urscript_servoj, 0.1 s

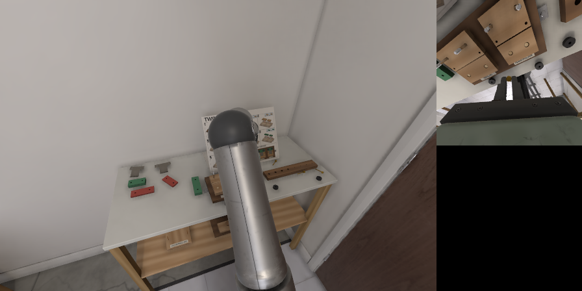R joints -5 39 -35 93 21 73 -12, 499 -157 93, -28 13 -95, -42 -91 0, 11. Torso joints 452. Base. Camera 16 123 679, 77 -25 -59, -31 -95 0
servoj([-0.0815, 0.6754, -0.6051, 1.6306, 0.3666, 1.2803, -0.2063])
rq_move(230)
set_torso([0.452])
set_base([0.000, 0.000, 0.0000])

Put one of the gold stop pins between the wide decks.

servoj([-0.2163, 0.5513, -0.6063, 1.7832, 0.3663, 1.0101, -0.1729])
rq_move(255)
set_base([0.000, 0.000, -0.0001])
